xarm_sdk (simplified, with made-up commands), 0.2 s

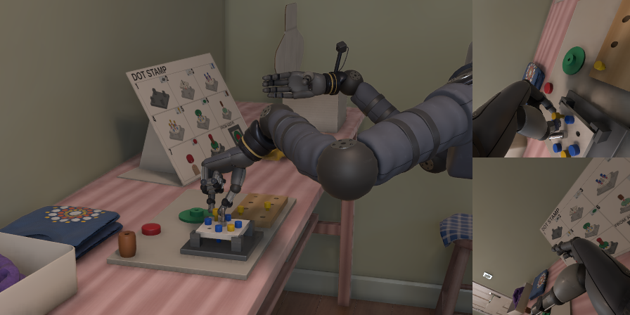R 597 -227 260, 14 99 6, 99 -14 -3, 96, tips 15 -12 123, 21 106 124, 4 106 125, -13 107 122, -28 104 102. L 548 308 83, 12 37 -92, -97 26 -2, 4, tips 15 -33 124, 16 -59 126, 7 -45 65, -10 -42 57, -22 -41 52. Base. Camera -49 1543 562, 39 -88 -26, -91 -41 0
right.set_servo_cartesian([596.6, -226.6, 260.4, -30.2, -86.3, -67.9])
right.set_gripper_position(850)
right.move_thumb(14.9, -12.0, 123.1)
right.move_index(21.1, 105.7, 124.2)
right.move_middle(3.9, 106.3, 125.3)
right.move_ring(-12.6, 106.7, 121.6)
right.move_little(-28.1, 104.4, 102.2)
left.set_servo_cartesian([547.6, 307.6, 82.6, -178.9, 23.1, -104.7])
left.set_gripper_position(32)
left.move_thumb(15.2, -33.0, 124.4)
left.move_index(15.9, -58.7, 125.9)
left.move_middle(6.8, -44.6, 64.9)
left.move_ring(-9.9, -42.1, 57.5)
left.move_little(-21.8, -41.2, 52.2)
base.move(0.0, 0.0, 0.0)

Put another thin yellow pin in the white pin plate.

right.set_servo_cartesian([596.7, -226.5, 260.3, -30.3, -86.3, -67.8])
left.set_servo_cartesian([547.0, 308.4, 75.7, -178.9, 23.1, -104.7])
left.set_gripper_position(49)
left.move_thumb(15.2, -31.5, 124.4)
left.move_index(15.3, -61.2, 126.0)
left.move_middle(6.7, -44.7, 64.8)
left.move_ring(-10.0, -42.3, 57.4)
left.move_little(-21.4, -41.2, 52.1)
base.move(0.1, 0.0, 0.0)
